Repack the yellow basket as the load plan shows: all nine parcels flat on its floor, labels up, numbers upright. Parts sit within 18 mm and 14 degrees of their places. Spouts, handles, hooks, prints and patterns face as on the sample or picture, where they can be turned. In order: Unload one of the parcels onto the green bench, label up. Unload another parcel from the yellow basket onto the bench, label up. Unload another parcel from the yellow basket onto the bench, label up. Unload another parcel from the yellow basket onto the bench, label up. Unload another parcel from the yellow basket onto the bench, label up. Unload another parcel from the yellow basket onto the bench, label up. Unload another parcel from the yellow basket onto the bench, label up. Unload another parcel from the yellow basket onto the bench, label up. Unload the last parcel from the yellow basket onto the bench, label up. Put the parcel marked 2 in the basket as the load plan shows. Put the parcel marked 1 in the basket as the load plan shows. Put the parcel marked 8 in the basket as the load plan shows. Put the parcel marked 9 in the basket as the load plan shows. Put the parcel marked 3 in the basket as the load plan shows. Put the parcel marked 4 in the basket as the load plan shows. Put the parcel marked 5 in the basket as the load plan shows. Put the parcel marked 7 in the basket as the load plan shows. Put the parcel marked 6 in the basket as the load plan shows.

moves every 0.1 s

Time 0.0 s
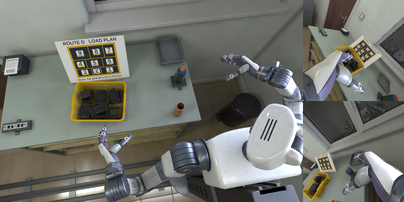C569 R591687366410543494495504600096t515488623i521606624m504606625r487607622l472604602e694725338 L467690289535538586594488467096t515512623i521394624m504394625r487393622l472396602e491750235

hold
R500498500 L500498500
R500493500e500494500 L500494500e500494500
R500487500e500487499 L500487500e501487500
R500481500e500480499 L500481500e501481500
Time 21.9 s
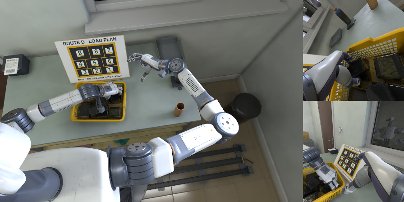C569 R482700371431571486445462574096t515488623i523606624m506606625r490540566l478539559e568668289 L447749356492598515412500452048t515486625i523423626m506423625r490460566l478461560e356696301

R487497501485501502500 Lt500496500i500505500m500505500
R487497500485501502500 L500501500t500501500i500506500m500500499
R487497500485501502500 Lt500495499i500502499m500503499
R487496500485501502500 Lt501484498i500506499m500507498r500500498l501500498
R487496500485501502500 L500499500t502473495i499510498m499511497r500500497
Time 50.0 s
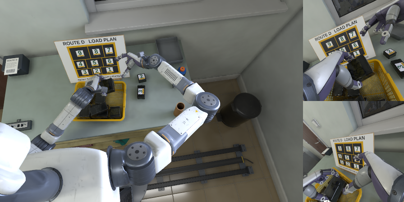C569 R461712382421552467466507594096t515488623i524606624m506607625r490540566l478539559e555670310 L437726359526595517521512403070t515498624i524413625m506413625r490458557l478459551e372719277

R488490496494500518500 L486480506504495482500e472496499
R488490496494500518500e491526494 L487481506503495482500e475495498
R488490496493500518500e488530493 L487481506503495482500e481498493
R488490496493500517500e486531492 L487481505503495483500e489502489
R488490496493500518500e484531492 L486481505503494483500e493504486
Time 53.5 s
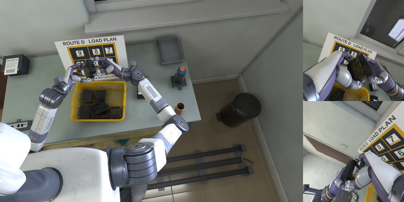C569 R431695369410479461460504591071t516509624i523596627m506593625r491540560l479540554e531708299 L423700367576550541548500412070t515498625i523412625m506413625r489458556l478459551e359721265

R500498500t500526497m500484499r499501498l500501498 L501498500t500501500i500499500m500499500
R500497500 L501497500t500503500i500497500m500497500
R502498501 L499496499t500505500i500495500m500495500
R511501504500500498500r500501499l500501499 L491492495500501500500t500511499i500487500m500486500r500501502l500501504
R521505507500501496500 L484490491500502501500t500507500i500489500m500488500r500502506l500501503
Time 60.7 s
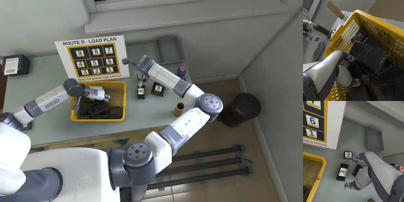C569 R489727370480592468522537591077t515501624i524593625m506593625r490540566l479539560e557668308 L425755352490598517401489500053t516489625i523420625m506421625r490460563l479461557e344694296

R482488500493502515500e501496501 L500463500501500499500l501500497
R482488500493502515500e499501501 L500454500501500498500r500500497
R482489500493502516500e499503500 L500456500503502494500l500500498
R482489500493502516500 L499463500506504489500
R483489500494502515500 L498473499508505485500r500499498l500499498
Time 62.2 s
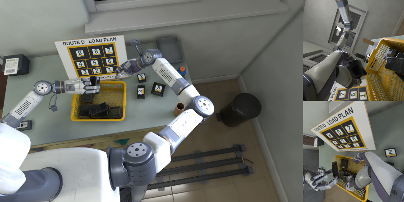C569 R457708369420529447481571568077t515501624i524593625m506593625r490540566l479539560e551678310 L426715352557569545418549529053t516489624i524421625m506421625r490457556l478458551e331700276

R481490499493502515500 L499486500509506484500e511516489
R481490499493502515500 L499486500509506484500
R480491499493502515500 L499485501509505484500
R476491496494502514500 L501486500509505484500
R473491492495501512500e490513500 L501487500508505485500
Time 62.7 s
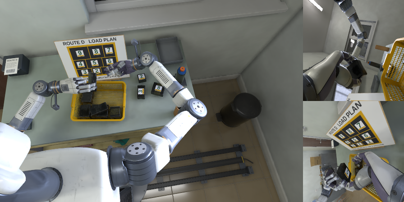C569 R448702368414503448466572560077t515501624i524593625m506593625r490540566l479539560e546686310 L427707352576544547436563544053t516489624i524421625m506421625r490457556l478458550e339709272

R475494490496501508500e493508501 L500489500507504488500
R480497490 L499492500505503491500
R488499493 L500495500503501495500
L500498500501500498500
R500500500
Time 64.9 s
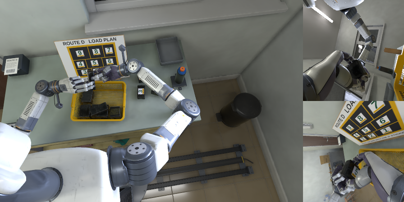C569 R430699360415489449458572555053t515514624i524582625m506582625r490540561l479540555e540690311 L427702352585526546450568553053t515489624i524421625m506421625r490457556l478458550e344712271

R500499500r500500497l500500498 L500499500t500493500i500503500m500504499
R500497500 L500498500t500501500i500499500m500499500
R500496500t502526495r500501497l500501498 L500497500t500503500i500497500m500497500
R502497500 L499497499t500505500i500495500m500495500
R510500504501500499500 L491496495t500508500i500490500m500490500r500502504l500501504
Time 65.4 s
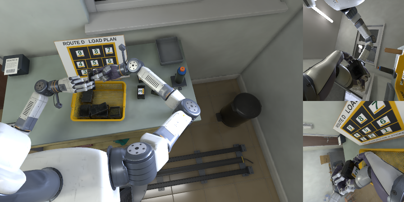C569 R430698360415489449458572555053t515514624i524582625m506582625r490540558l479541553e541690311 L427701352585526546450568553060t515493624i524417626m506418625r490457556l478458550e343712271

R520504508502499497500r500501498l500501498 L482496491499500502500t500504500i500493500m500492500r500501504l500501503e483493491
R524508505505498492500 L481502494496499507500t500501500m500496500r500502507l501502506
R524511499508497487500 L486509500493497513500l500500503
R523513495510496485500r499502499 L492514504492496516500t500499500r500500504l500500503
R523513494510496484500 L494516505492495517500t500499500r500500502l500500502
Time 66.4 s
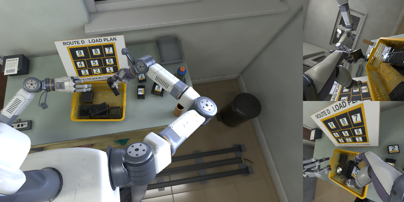C569 R455712357429546446485565575053t515514624i524582625m506582625r490543556l478542551e554676308 L415715354554572543416546529070t515496624i524411626m506411625r490459566l479460559e326697275

R521513494510496484500 L496516506492495516500l500501501
R521514493510496484500 L495516506492496516500
R521513493510496484500 L495516506492496516500
R521513493510495484500 L496517507492495516500
R521513492510495484500 L496518507492495517500
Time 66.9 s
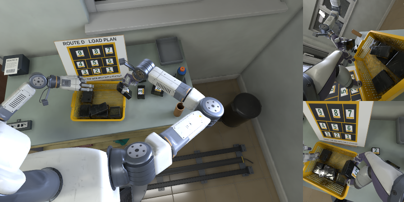C569 R467720354451573452496553585053t515514624i524581625m506582625r490543556l478542551e558671306 L412725357527590534404522516070t515496624i524411626m506411625r490460566l478461560e325689283

R520514492510496484500 L496517506491495517500
R520514493510496484500 L496517506491496516500
R520514493510496484500 L496517506492496516500
R520514492510496484500e505494496 L496517507492496516500
R520514492510496484500 L496513505494496513500
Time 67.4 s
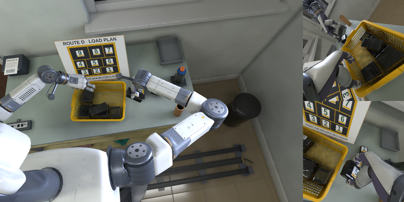C569 R479728351478591465502536593053t515514624i524581625m506582625r490543556l478542551e561668303 L408734360497598520400496507070t515496624i524411626m506411625r490460566l478461560e331684294

R520514493510496484500 L498509503496497509500
R520515492510496484500 L499505501498499505500
R520515492510496484500
R520516491510496484500
R520516492511496484500
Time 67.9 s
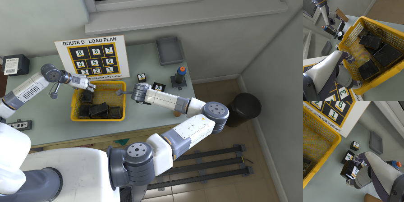C569 R491737348507598483503517599053t515513625i524581625m506582625r490543556l478542551e563669300 L407736360490598518401489505070t515496624i524411626m506411625r490460566l478461560e333683297

R520516492511496484500
R519517492510496484500
R517524493509496485500
R514531494507497488500
R509534496504499493500
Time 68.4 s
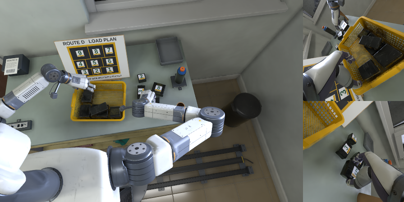C569 R501749345532595500499501600053t515513625i524581625m506582625r490543556l478542551e562675297 L407736360491598518401489505070t515496624i524411626m506411625r490460566l478461560e333683297

R504531499502499497500e493512501
R501523501e494508503
R500514500
R499507499
hold
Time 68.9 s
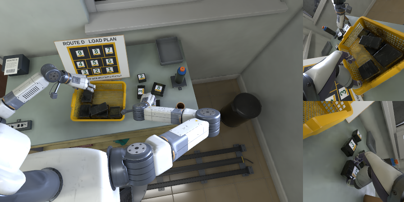C569 R501757345533594501498499600053t514513624i523581625m506582625r490543556l478542551e560679298 L407736360491598518401489505070t515496624i524411626m506411625r490460566l478461560e333683297

L500500501
Rt504527495i500487499m499486497
hold
hold
Rt502514499i499493500m500493499 L500509501t500497500i500501500m500502500e500500500
R501502500t500499500i499500500m501500500 L500518501500499500500t500491500i500503500m500504499r500500498l501500499
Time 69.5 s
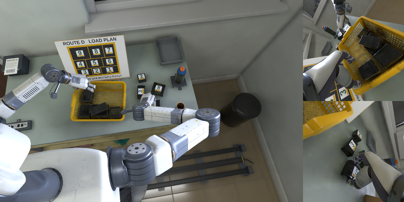C569 R501757345533594501498499600053t514513624i524581625m506582625r490543556l478542551e560679298 L407736360491598518401489505070t515496624i524411626m506411625r490460566l478461560e333683297

Rt500498500i500502500m500502500 L500526501t500497500i500501500m500502500r501500500l501500500
R501500499t500496500i500504500m500504500 L500530501t500502500m500499500r500500501
R501492499t501492500i500508500m500508500r500499502l500499501 L500528500r500500501
R501482500r501497503l501497503 L500522500
R500471500t501496500i500503500m500503500r500498506l501498505 L500517500
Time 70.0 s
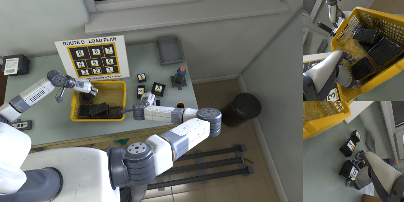C569 R501754345533594501498500600069t514505625i523589625m506589625r490541557l478540552e561677298 L407751361490598518401489505067t515494625i524412626m506412625r490460566l479461559e336689295

R499465500m500499500r500499504 L500514500
R500468500t500501500i500499500l500500502 L500509500
R500478500r500501504l500500502
R500488500
hold
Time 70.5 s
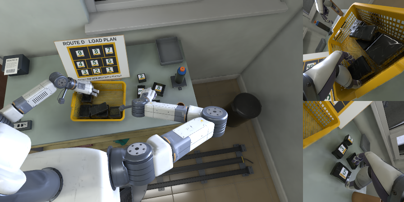C569 R501741345533594501498499600069t515505625i523589625m506589625r490541563l478539557e563672297 L408754361490598518401489505067t515494625i524412626m506412625r490460566l479461559e337690295

Rr500500502l500500502
Rr500499501
R499500501t500494500i500506500m500507500 Lt500496500i500504500m500505500
R497498502499501502500t500483499i500517499m500518500l501500501
R495495503499502505500 L499500500500500499500t500496500i500504500m500505500
R492491505498502508500 Lt500496500i500504500m500505500
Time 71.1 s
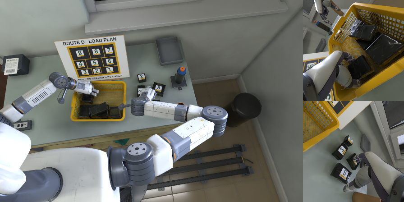C569 R500740345530595500500500600096t515490624i523604625m506604626r490540566l479539559e563672297 L407754361491598518401490505060t515491625i524416626m506416625r490460566l479461560e337690295

R490489507497502511500 L499500500t500496500i500504500m500505500
R488487509496503512500 Lt500501500i500505500m501500500
R487487509496503513500e501490503 Li500505500m500499500
R486487509496503513500 L499500500t500494500i500502500m500503500
R487487508496503513500 Lt501482498i499505499m500508498r500500497l500500498
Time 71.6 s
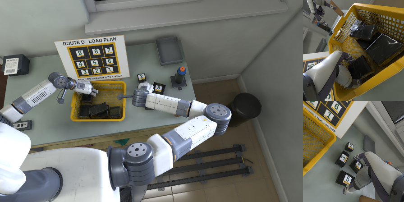C569 R493733349509599492504508600096t515488623i523606624m506606625r490540566l479539559e564668298 L407754361491598518401490505057t515491625i524420626m506418625r490460566l479461559e337690294

R487487508496503513500 L499500500t502473496i499510499m500513497
R487487508497503513500 L499498500t502473495i499512498m500513497r500500497l501500497
R487487509497503513500 L500488500t502473495i499515498m499515497r500500497l501499497
R487487509496503513500 L500476500r500500497
R487487509496503513500 L500463501r500500497l500500498
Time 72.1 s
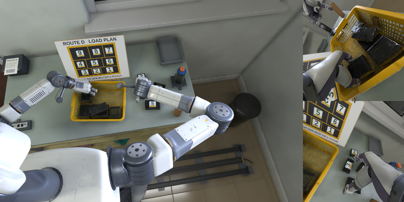C569 R485727353487598486506515599096t515488623i523606624m506606625r490540566l479539559e565666298 L407751361491598518401490505053t516488624i524420625m506419625r490460562l479461556e336688295

R487487508496503513500 L500455501499499498500t501473495r500500497l500500498
R487488508496503513500 L502456502498497493500e490485503
R487488508496504513500 L504464503496495488500i499514498r500499497l500499498
R486488508497503513500 L504474505495494485500
R486487509497503514500 L505481506495494483500
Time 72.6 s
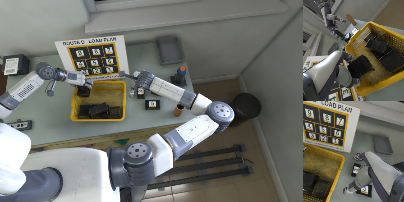C569 R477720357462590480507525597096t515488623i523606624m506606625r490540566l479539559e565665299 L408730362505599514400505498053t515488624i524420625m506420625r490459558l479460552e331683295

R486488509496503513500 L505486505495494482500r499499499l500499499
R487488508496503513500 L504486505495494482500
R486488508496503513500 L504487505495494482500
R487489508496503513500 L504487505495494483500r500499499l500499499
R486489508496503513500 L505487504495494483500
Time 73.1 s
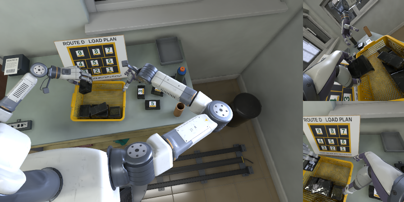C569 R468713361440577476505533594096t515488623i523606624m506606625r490540566l479539559e564666300 L412722364535593507408536486053t515488624i524420625m506420625r490458557l478458551e332689291

R487489508496503513500 L505487504495494483500
R486488508497503513500e498501503 L506487504495493482500
R486489507497504513500 L505487505495493482500
R486489507496504513500 L505487505495494483500
R486489508496503513500 L505487504495494483500
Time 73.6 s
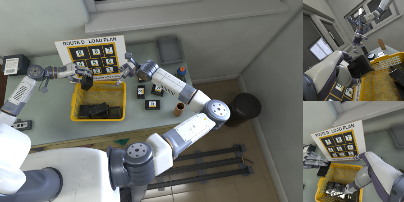C569 R460706365423559476502541591096t515488623i523606624m506606625r490540566l479539559e562668302 L416715367562578505426561472053t515488624i524420625m506420625r490458556l478458551e335696286

R486489509496503513500 L506487504495494482500
R486489508496503513500 L506488504495494482500e509514491
R485488507496503514500 L506488504495493483500
R486488508496503514500 L506488504495493483500
R486489508496503513500 L506488503495494483500
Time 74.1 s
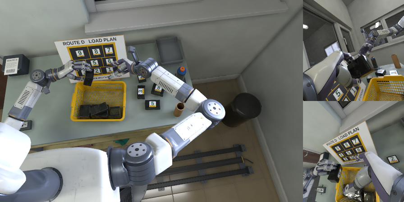C569 R452699370410536476496547588096t515488623i523606624m506606625r490540566l479539559e559672304 L419707369583555508452577459053t515488624i524420625m506420625r490458556l478458551e340704282

R484490507497503512500 L506488503495494483500
R479493504497503510500 L506488504495494483500
R474497501498502508500 L507489504496494483500
R477500498499501505500 L506491503496495486500
R483502497 L504494502497496490500
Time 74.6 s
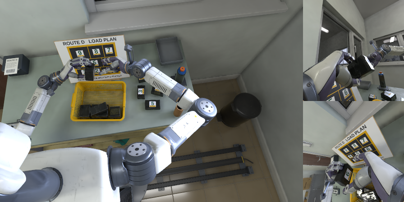C569 R441696371404520478491551586096t515488623i523606624m506606625r490540566l479539559e553678307 L423700371595530513481584448053t515488624i524420625m506420625r490458556l478458551e350712277

R491502498 L502496501499498495500
hold
R500500500
hold
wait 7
R488503497t500510501i500495501m500495500
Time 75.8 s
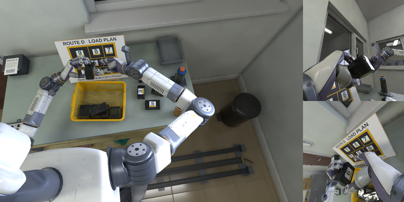C569 R438696371404520479492550586096t515488623i523606624m506606625r490540566l479539559e552679308 L424699372596526515485584447053t515488624i524420625m506420625r490458556l478458551e351714276

R478506494500499501500
R476505493t500509501i500493501m500495500e487507509 L499500500
R482504496499499501500t500507500i500494500m500495500e490504507
R490501498t500507500m500495500
R497501499t500506500i500496500m500495500
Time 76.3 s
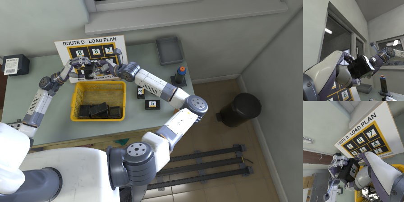C569 R429698368404518477489551585080t515502624i523595625m506598625r490540566l479539559e547682312 L423699372595526515486584447053t514488624i524420625m506419625r490458556l478458551e351714276

Rt500501500i501495500m500495500
Rm500495500
Ri500501500m501495500
Ri500502500m501500500
Rt500513501i499494501m500496500r500500499l500500499
Rt501524500i499488501m500491500r500500497l500500498
Rt502531498i499485500m499486499l501500497
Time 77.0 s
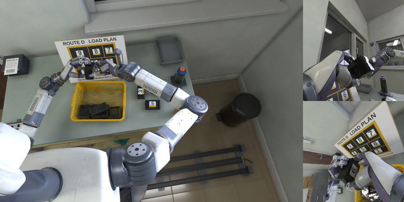C569 R429698368404518477489551585076t515502624i523593626m506593625r490540565l479539558e547682312 L423699372596526515486584447053t514488624i524420625m506419625r490458556l478458551e351714276

Rr500500497
Rr500500497l501501497
hold
Rr500500497l500500498 Lt503479497i499510499m500511498
R500499500r500500497l500500498 L500498499t501493500i500504500m500504500
R500497500 L500497499t500501500i500499500m500499500
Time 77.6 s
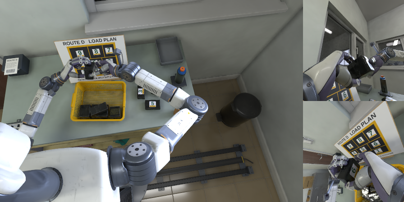C569 R429698368404518477489551585075t515503624i523592625m506593625r490540559l479540553e547682312 L423699371595526515486584447055t514489624i524420626m506419626r490458556l478458551e351714276

R500497500 L500497500t500503500i500497500m500497500
R502497501r500501498l500501498 L499497500t500504500i500495500m500495500
R511495502500501499500 L489496498499500500500t501507500i500491500m500492500r500500503l501502502e489497498
R520493503500501497500 L476495496i500494500m500494500r500501504l500501503e480494493
R521492500498502491500t501528498r499501499l500501499 L461496492495498502500t501503500r500502507l501502506
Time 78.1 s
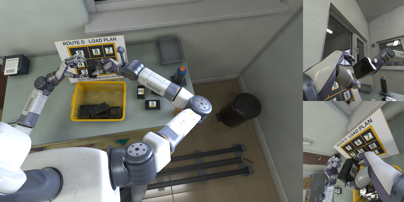C569 R435696369405521478492552585074t515503624i523593625m506593625r491541557l479541551e550679310 L417697370595526515485583446071t514497624i524411626m506411626r490458559l478459553e347712275

R517490496496503485500 L451499488490497503500t501500500r500500504l500501503
R515490494496504482500 L445501485487496504500r500500504l501502503
R514490494496505482500r500502499 L445502485487495505500r500500502l501501503e455478472
R514490494496505482500 L446503486487495505500t500499500r500500502
R514490495496504482500 L446503486487495505500r500500502l500500502e467478473
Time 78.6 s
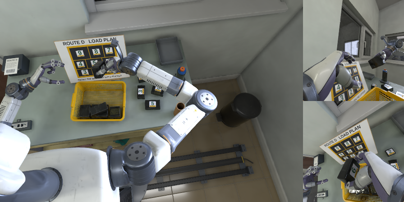C569 R443691367414549484517556581075t515503624i523593625m506593625r490543556l478542551e552669313 L389698363592537515485567427070t515496624i524411626m506411626r490459565l479461559e325703261

R514492495496504482500 L447503486486496505500r500501501e471478474
R514495493495504482500 L448503486487496505500r500501501e472474477
R514498490495505482500 L458502489490496504500
R515501489496505482500 L470502492492497503500
R517506487496504482500 L485501496
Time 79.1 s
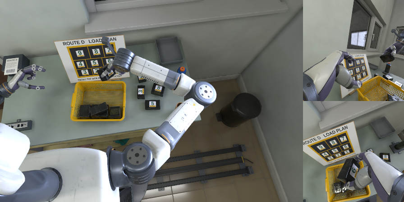C569 R452691362433573486542552574075t515503624i523593625m506593625r490543556l478542551e549662319 L367700357588546513486551415070t515496624i524411626m506411626r490460566l479461559e313691250

R517510486495504482500 L495500499
R518514484495504482500
R518517482496504482500
R518522479495504482500
R518526477495505482500e492500506
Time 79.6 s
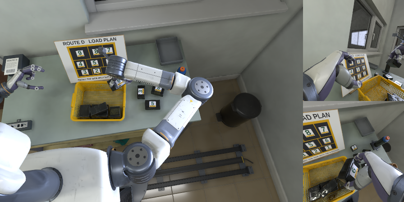C569 R463701353459590484563541566075t515503624i523593625m506593625r490543556l478542551e546660322 L366700357588546513486551415070t515496624i524411626m506411626r490460566l479461559e312691250

R519530475495505482500e493501505 L500500500
R520534475496504482500e493495506
R521537473496504482500e494491507
R521539471496504482500e490489510
R521539471495505482500e485489513
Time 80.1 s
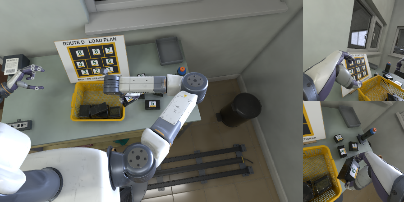C569 R474718340485597480577524559075t515503624i523593625m506593625r490543556l478542551e543657325 L366700357588546513486551415070t515496624i524411626m506411626r490460566l479461559e313691250

R521540472495505482500e480492515
R521540472495504482500e478498515
R521541472496504483500e476507513
R517541478497504486500e479518508
R512542484497503490500e483525503
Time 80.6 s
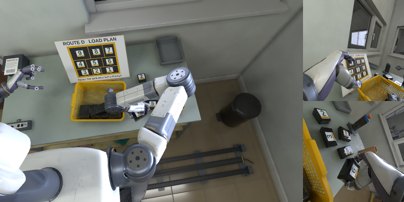C569 R486742325514595473586502551075t515503624i523593625m506593625r490543556l478542551e532659332 L366700357588546513486551415070t515496624i524411626m506411626r490460566l479461559e312691250

R507538491498501495500e488523500
R503533496
R500522500500500500500
R499514500
hold
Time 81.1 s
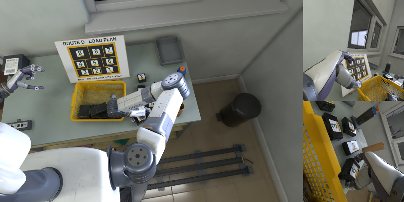C569 R487755324517594472587500550074t514503624i523593625m506593625r490543556l478542551e528668331 L366700357588546513486551415070t515496624i524411626m506411626r490460566l479461559e312691250

R500502499
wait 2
R500501499t501521499i500489500m500489499
R500500499t500507500i500496500m500496500
R500497499t500499500i500501500m500501500
R500493500t500497500i500503500m500503500
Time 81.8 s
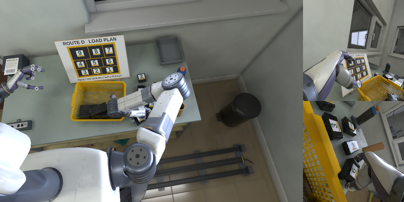C569 R487754324516594472587500550078t514501624i524594625m506594625r490543556l478542551e528668331 L366700357588546513486551415070t515496624i524411626m506411626r490460566l479461559e312691250

R500484500t500496500i500505500m500505500
R499475501t501488499i500512499m500513500r500498504l500499504
R494464504500497501500i500509500m500509500l500499503e502480504
R487458507501492501500i500504500m500505500r500498507l501498506e497472509
R479465512501487502500r500500504l500500503e486469513
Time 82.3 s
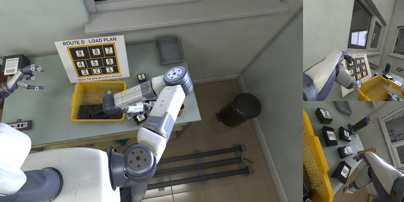C569 R484738326517595474583501556096t515489623i524605625m506606625r490541561l478540555e529660333 L367700357588546513486551415070t515496624i524411626m506411626r490460566l479461559e312691250

R472477517501484503500r500500504l500500503e479473514
R469486519501483504500r500500502l500500502e480481511
R468488519501482505500r500500502e483486508
R469489517501482505500r500500502e484486507
R470490516502482505500l501500501e486488506
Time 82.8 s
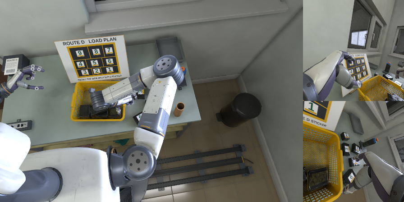C569 R467730335517597481560505580096t515489623i524604625m506605626r490541565l478540558e519649338 L366700357588546513486551415070t515496624i524411626m506411626r490460566l479461559e313691250

R472492514502482504500r500499501
R472494512501481504500
R474496508501482505500l500499501
R476498505502482505500
R477500503502482505500
